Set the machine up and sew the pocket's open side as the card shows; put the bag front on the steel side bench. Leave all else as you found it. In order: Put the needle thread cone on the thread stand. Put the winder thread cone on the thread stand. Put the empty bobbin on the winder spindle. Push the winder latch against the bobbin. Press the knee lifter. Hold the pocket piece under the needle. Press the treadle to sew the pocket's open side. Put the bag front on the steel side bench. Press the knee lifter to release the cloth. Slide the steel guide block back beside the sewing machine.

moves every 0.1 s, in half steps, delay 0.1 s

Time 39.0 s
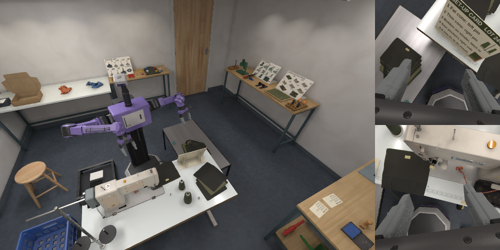C541 R394752452531591472433500426080e292703460 L502752546533591473438500422080e477739636

B526501525
B542502536
R515506492 L513508492 B554502541
B562503548
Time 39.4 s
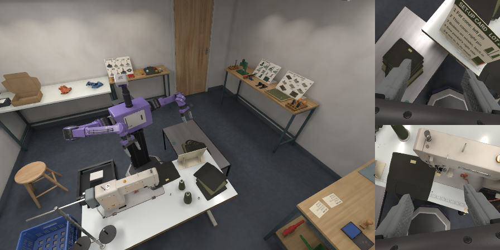C541 R409751447534590474439500421080e312703443 L509751550536590476444500417080e479739636

B563503550
L499498504 B559503548
B549502540
B536501529
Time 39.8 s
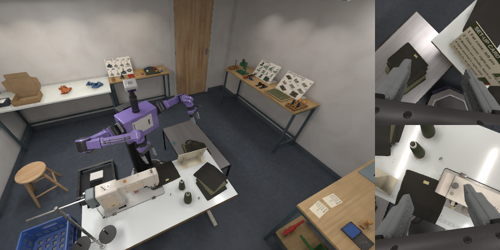C541 R443752436537591479451500413080e346703420 L528752551538591481456500410080e484739634

R494498503 B520500515
R490498502 L492496499
R488496502
hold
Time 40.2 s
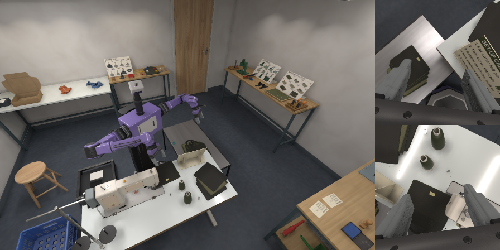C541 R452752433537591481454500411080e352703416 L533752552538591483459500409080e487739632

hold
hold
hold
L500500500
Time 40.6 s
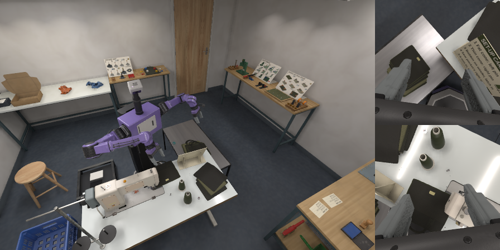C541 R452751434538591481454500411080e352703416 L532752552539590483459500409080e486739633

hold
hold
hold
hold
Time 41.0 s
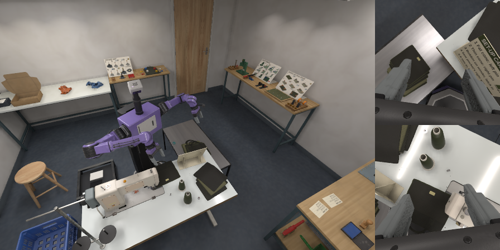C541 R452751434538590481454500411080e352703416 L532751553539590483460500409080e486739633

hold
R502502498
R513514492500502500500
R531534481
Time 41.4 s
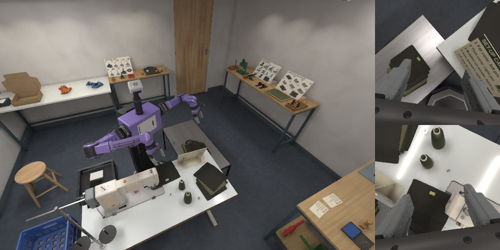C541 R452751434538591481454500411080e352703416 L532752553539591483460500409080e486739633

R555558467500506500500
R574578456500506500500
R585590448500508500500
R590594445500508500500
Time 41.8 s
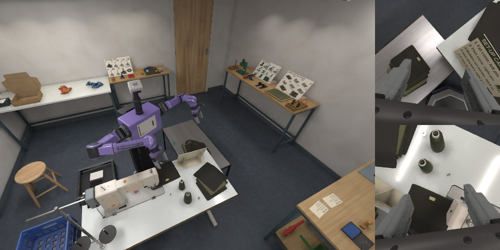C541 R459759430537591480452500412080e359703415 L532751553539590483460500409080e486739633

R590596443500510498500
R590596443500510498500
R590596443500510498500
R592594442498508498500
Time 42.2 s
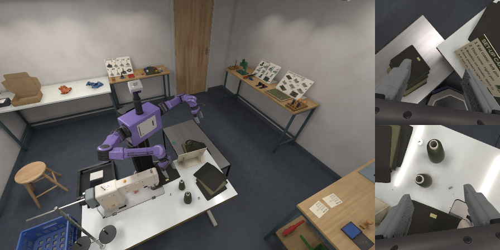C541 R476776419535591478447500415080e378709414 L532752553539590483460500409080e486739633

R592594444498508498500
R592594444500508498500
R592596444500508498500
R588592445500508498500
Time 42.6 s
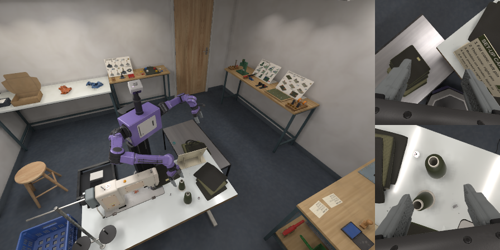C541 R491792410534591476443500418080e394719416 L532752553539590483460500409080e486739633

R575582453498508498500
R559564464
R537540478
R518518489500502498500
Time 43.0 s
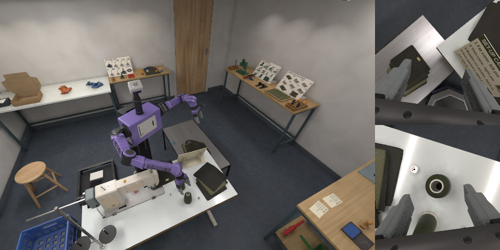C541 R503805403533591475440500420080e406729421 L532752552539591483460500409080e486739633

hold
hold
hold
R500500500
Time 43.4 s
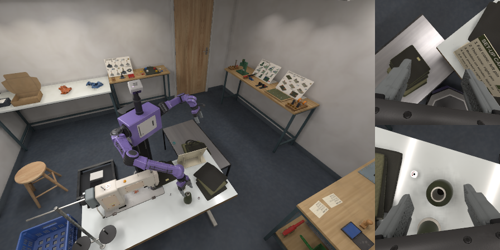C541 R504806402533591475440500420080e406730422 L532752553539590483460500409080e486739633

R502510498
R505526495
R509546494
R513562492
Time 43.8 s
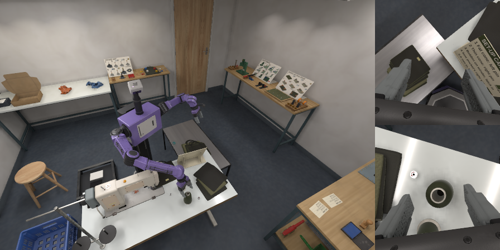C541 R505808402533591475440500420080e407731422 L532752553539590483460500409080e486739633

R513566492
R513562492
R509546494
R506526497
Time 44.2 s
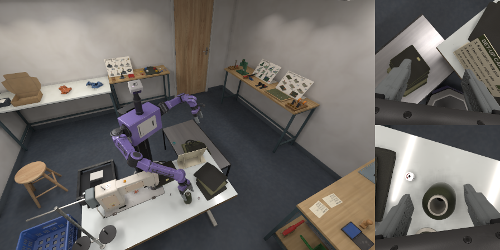C541 R507820400533591475440500420080e411739426 L532752552539591483460500409080e486739633

hold
hold
R500500500500500500460
R500500500500500500460
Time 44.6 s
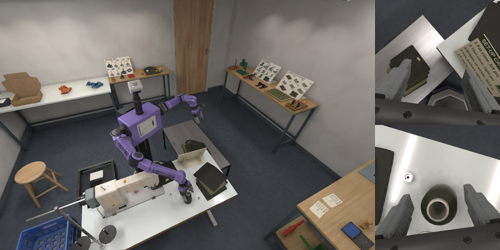C541 R507821400533591475440500420080e412740426 L532752553539590483460500409080e486739633

R500500500500500500460
R500500502500500500460
R500500502500500500490
R500500502500500500490
R500500500500500500490
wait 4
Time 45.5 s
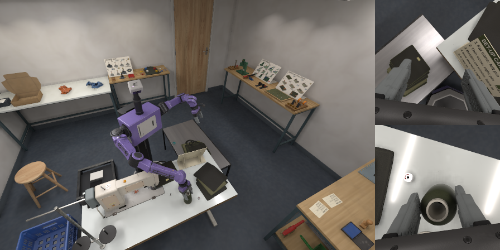C541 R507821400533591475439500420055e412740426 L532752553539590483460500409080e486739633

R500474500
R496446499
R475414486500504498500
R448402470500510500500
R417412453500516500500
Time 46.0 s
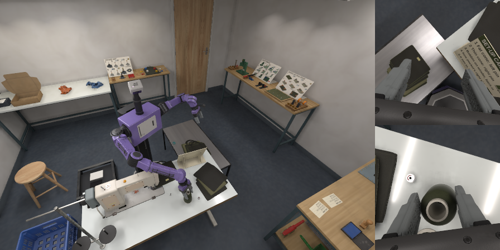C541 R506813399534591474439500421055e407733422 L533752552539591483460500409080e486739633

R397428440500522500500
R384442434500524500500
R380448432500526500500
R378448433500526502500
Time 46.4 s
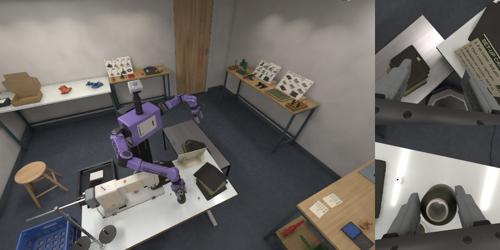C541 R490801390531590470430500428055e392723414 L532752552539591483460500409080e486739633

R378448433500526502500
R377448431502526502500
R377448431500526500500
R377450431500526500500
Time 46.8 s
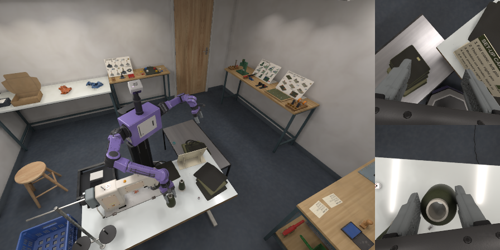C541 R470792379526591467421500439055e374718410 L532752553539591483460500409080e486739633

R378450433500526500500
R376450433500526502500
R378448433500526502500
R377448431500526502500
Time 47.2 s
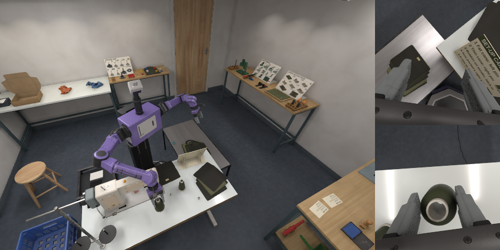C541 R453785369522590463414500449055e362717410 L532752552539591483460500409080e486739633

R377448431500526500500
R377448431500526500500
R376448433500526500500
R378448433500526502500
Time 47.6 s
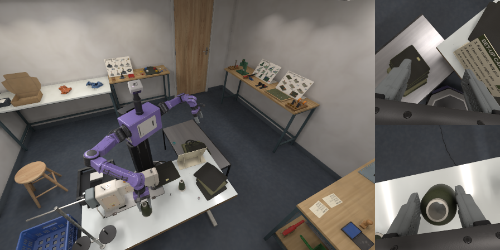C541 R433777358516591461407500462055e347717412 L532752552539591483460500409080e486739633

R378450433500526502500
R378450433500528502500
R376450433500526500500
R375448431500526500500
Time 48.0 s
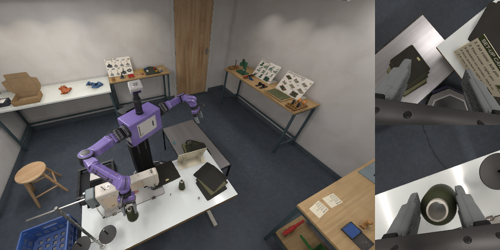C541 R411768346509591459403500477055e335721415 L532752552539591483460500409080e486739633

R375450431500526500500
R373460431500526502500
R376470433500526502500
R391482443500522502500
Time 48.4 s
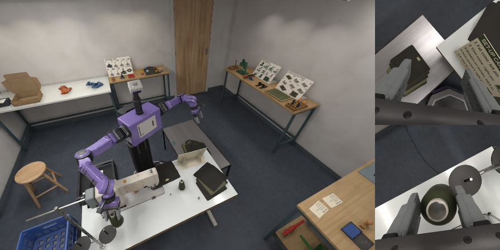C541 R394761336505591459401501489055e331723416 L532751552539590483460500409080e486739633

R413490453498518500500
R445496471
R471496484498506500500
hold
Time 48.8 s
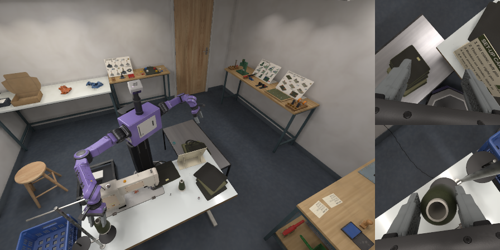C541 R378759327500591458400500500055e329725417 L532751552539590483460500409080e486739633

hold
hold
hold
R500520500
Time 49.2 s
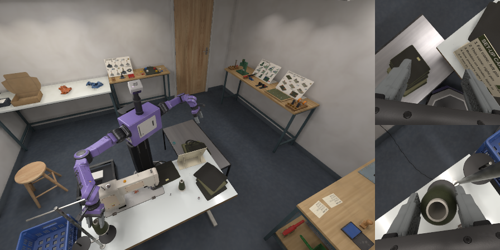C541 R377759327500591458400500501055e329725417 L532752552539591483460500409080e486739633

R500544500
R500574500
R500590500
R500594502
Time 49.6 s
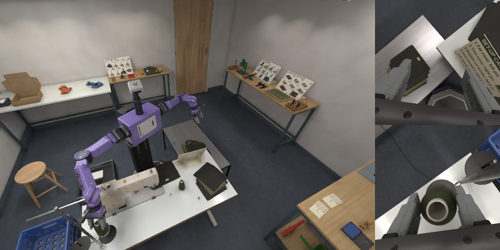C541 R377769327499591458400500501055e328727417 L532752552539591483460500409080e486739633

R500586502
R500568502
R500550502500500500519
R500530502
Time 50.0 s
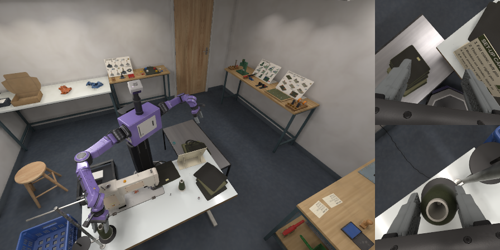C541 R377781327499591458400500501055e327730417 L532751552539590483460500409080e486739633

hold
hold
hold
hold
R500474510
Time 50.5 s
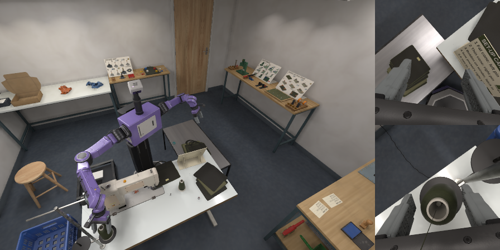C541 R377783327499591458400500501074e327730417 L532752552539590483460500409080e486739633

R504446522
R517422542500496500500
R534420561500492500500
R564450579500484500500
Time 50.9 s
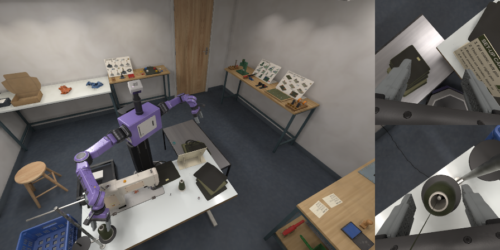C541 R379775331500591458400500500074e325732419 L532752552539591483460500409080e486739633

R589488587500478500500
R604522590500472500500
R612534591500470500500
R612538593500470498500
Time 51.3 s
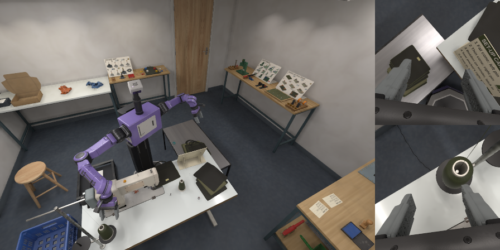C541 R392772345505590457401500488074e324733419 L532752553539591483460500409080e486739633

R613540595500470498500
R613540597500470498500
R613540595500470498500
R613538595500468498500
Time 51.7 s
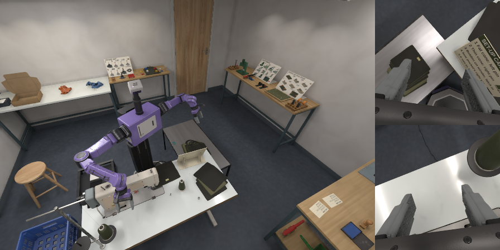C541 R410779360512590458404500472074e328729417 L532751553539590483460500409080e486739633

R613538595500468498500
R613538597500468498500e565460477
R613540597500468498500e575466476
R613540597500468498500
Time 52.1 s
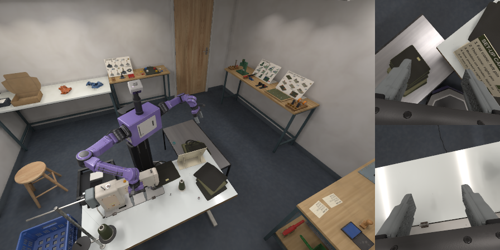C541 R426784373519590460409500458074e335723415 L532752552539590483460500409080e486739633

R613540597500468498500
R613538597500470498500
R613538597500470498500
R613538597500468498500
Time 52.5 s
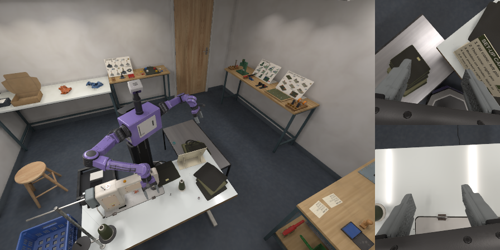C541 R444790388526589463418500443074e350718411 L532752552539591483460500409080e486739633

R613540597500468498500
R613538597502468498500
R613540597502470498500
R613538597500470498500
